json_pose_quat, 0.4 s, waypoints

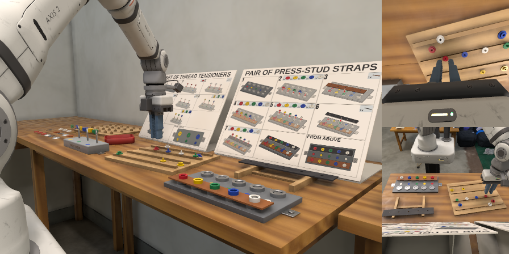R 570 372 65, 0 0 -100, 6 -100 0, 14. Camera 65 -409 212, 63 77 -13, 77 -64 -2
{"arm": {"position": [0.570, 0.372, 0.065], "rotation": [0.001, 1.000, 0.030, -0.002], "gripper": 0.014}}

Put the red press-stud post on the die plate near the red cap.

{"arm": {"position": [0.570, 0.372, 0.033], "rotation": [0.000, 1.000, 0.030, -0.002]}}
